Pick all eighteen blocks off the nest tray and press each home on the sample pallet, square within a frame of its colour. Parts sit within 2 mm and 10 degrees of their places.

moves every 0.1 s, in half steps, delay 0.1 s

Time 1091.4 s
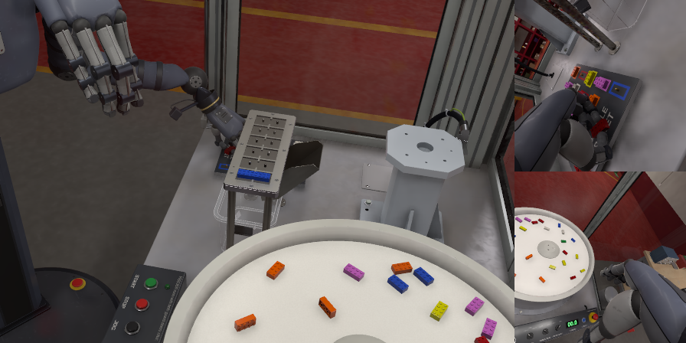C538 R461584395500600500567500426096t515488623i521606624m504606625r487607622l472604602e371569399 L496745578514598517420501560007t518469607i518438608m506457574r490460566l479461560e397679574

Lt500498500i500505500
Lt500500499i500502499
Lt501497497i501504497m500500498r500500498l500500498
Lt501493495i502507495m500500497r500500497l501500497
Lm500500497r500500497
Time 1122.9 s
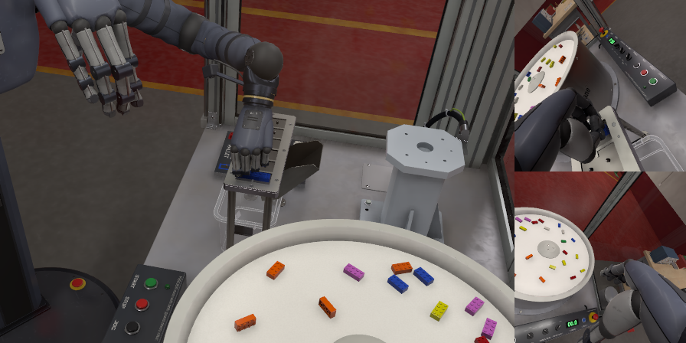C538 R461584395500600500567500426096t515488623i521606624m504606625r487607622l472604602e371569399 L502684479500600498519501598000t520446595i520451608m507456567r490459559l478459554e472655569

L499484501496500502500t498508508i500503496
L502458504489500503500t497516511i498496498m500500503r500500502l500500502
L504454504489500503500t497523511i498488499m500500506r500501505l500500503
L501476501t497523511i498485499m499500506l501501505
L500494500t499517508r500501503l501502503
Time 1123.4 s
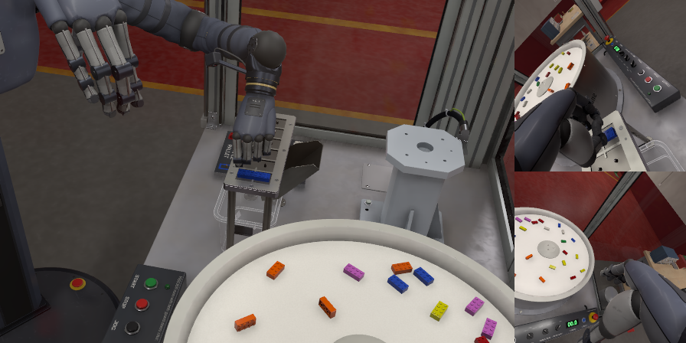C538 R461584395500600500567500426096t515488623i521606624m504606625r487607622l472604602e371569399 L503677479498600493519508598000t518459602i519442608m507456572r490459563l478460557e472654570

Lt500507502r500500502l501501502
Li499499500r500500501
L500512500499500499500t500502500
L501528501
L501536501
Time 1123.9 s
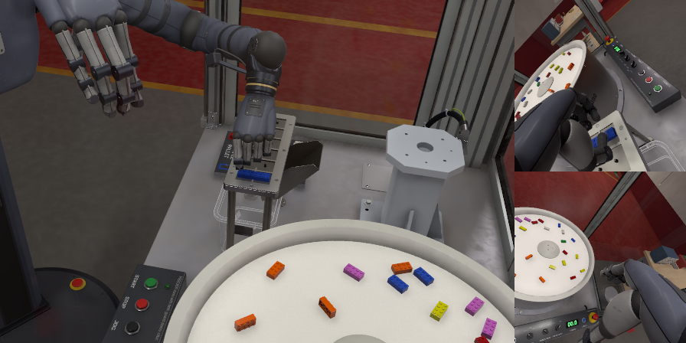C538 R461584395500600500567500426096t515488623i521606624m504606625r487607622l472604602e371569399 L503679479499600492519508598010t518471606i517435608m506456574r490460566l479461559e472654571

L500534500
L500528500
L500522500
L499514499
hold
